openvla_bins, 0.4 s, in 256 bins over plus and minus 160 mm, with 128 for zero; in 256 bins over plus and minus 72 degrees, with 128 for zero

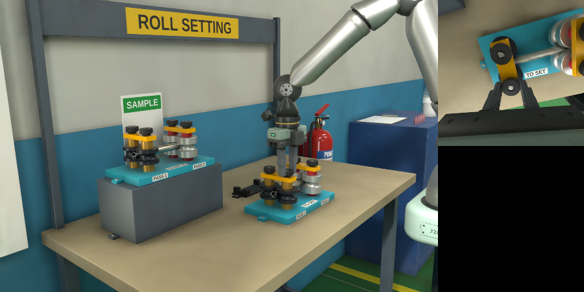R 190 66 1085, 4 98 20, 78 -15 60, 33. Base. Camera 1272, -3 -98 -20

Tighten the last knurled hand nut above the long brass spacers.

128 128 128 131 217 147 1 128 128 128
